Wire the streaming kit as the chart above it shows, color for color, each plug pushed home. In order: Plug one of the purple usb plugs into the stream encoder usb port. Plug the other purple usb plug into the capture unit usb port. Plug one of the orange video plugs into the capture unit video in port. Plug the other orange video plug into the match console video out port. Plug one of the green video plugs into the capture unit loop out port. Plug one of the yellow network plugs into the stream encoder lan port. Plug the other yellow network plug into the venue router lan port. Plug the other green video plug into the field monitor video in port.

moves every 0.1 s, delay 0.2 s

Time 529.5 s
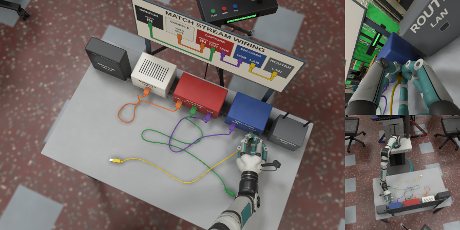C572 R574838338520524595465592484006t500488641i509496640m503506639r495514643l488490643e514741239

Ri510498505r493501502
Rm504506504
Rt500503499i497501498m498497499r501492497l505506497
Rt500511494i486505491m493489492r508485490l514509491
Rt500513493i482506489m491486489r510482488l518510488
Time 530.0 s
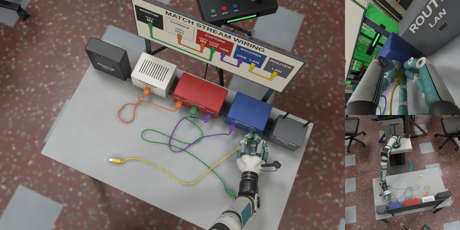C572 R574838338520524595465592484019t500481645i518494644m507513644r490517645l484491644e514741239

Rt500509495i487504492m493490492
Rt500502498i497502498m498498498r503489494l509509493
Rt500495502i506499503m503505504r497497500l500506499
Rt500492504i511498506m506509506r494501503l495505502
Ri509498505r494500502
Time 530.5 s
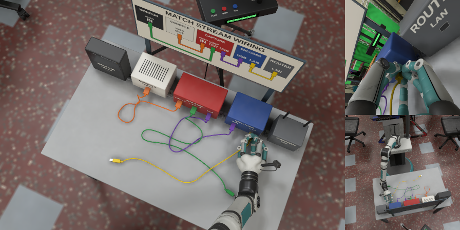C572 R574838338520524595465592484009t500487642i510496640m503507640r494515643l488490643e514741239

Rt500498501i503499501m502503501r498497499l500505499
Rt500507496i490503494m495492494r505488493l510507493
Rt500513493i482506489m490485489r510482488l518510488
hold
Ri491503494m495492494
